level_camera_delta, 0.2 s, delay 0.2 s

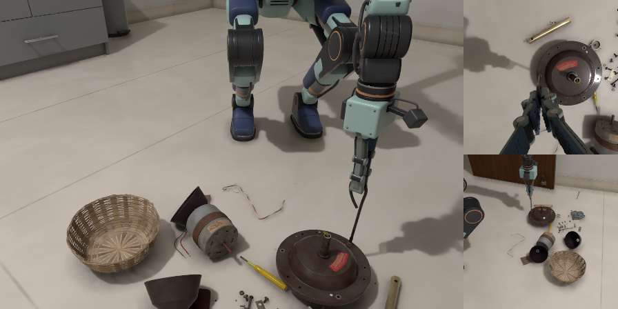R 254 422 580, 3 100 -3, -65 -1 -76, 4. Camera 636, 0 53 85, 100 0 0

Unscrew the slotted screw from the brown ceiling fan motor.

R498501493501396500496
